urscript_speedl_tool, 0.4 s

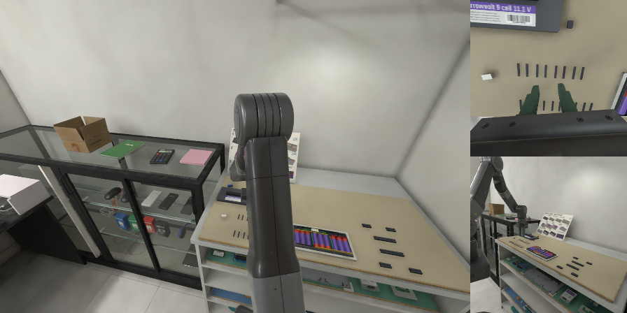R 80 626 588, 1 100 0, 100 -1 -7, 33. Base. Camera 1552, 0 50 87, 100 0 0

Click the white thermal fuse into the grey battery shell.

speedl(in_tool([0.038, -0.241, 0.007, 0.00, -0.01, -0.12]), a=5)
rq_move(179)
set_base([0.000, 0.000, 0.000])
